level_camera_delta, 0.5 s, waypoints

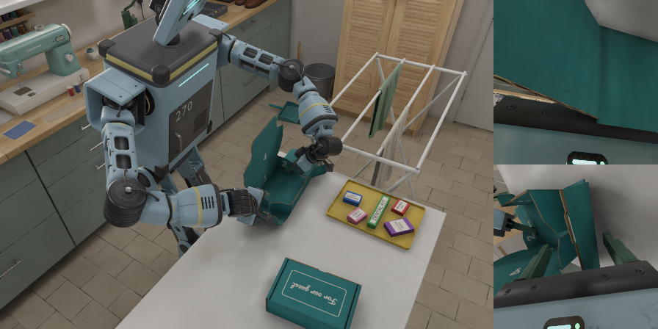R 14 950 871, 32 74 59, -36 67 -65, 90. L 130 980 1101, -59 74 31, -47 0 -88, 2. Base. Camera 998, -2 66 76, 100 4 0

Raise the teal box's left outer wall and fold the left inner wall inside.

R503490518506498500500 L499502500497499495498
